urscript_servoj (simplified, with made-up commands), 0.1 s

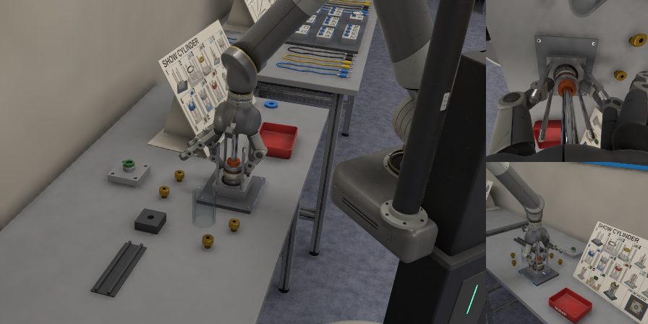R joints -69 19 -32 126 6 42 -30, 390 276 85, 3 3 -100, 72 69 4, 46, tips 0 -37 176, 30 122 160, 0 33 178, -30 124 158. Torso joints 705. Base. Camera -653 909 824, 72 -46 -51, -51 -86 6
servoj([-1.1956, 0.3358, -0.5546, 2.1969, 0.1069, 0.7393, -0.5291])
rq_move(178)
set_thumb([0.000, -0.037, 0.176])
set_index([0.030, 0.122, 0.160])
set_middle([0.000, 0.033, 0.178])
set_ring([-0.030, 0.124, 0.158])
set_torso([0.705])
set_base([0.000, 0.000, 0.0000])

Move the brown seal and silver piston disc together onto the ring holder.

servoj([-1.1961, 0.3352, -0.5544, 2.1978, 0.1071, 0.7380, -0.5282])
rq_move(208)
set_thumb([0.000, -0.035, 0.176])
set_index([0.030, 0.125, 0.157])
set_middle([0.000, 0.026, 0.178])
set_ring([-0.030, 0.126, 0.156])
set_base([0.000, 0.000, 0.0004])
